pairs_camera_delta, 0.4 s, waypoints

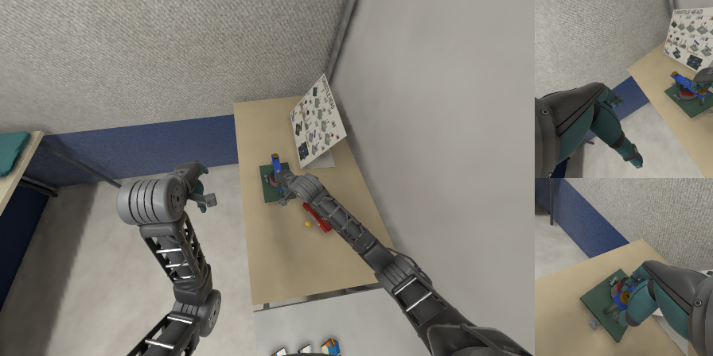R 63 43 777, -1 46 89, -45 -80 40, 26, tips 15 19 124, 17 77 126, 6 44 74, -10 40 66. L -182 31 508, 0 46 89, 15 88 -45, 96, tips 15 12 123, 21 -106 124, 4 -106 125, -13 -107 122. Base. Head -9 63. Camera 846, 0 -46 -89

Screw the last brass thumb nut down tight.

R: position x=+26 y=-5 z=+3 rotation rx=+0.1 ry=+0.8 rz=+0.2 grip=-2 thumb thumb_x=+0 thumb_y=+0 thumb_z=+0 index index_x=-3 index_y=-5 index_z=-1 middle middle_x=+0 middle_y=+0 middle_z=+0 ring ring_x=+0 ring_y=+0 ring_z=-1 | L: position x=+2 y=+0 z=+0 rotation rx=+0.0 ry=+0.1 rz=-0.1 | base forward=+0 left=+0 turn_left=-0.1 | head pan=+0.0 tilt=-0.1
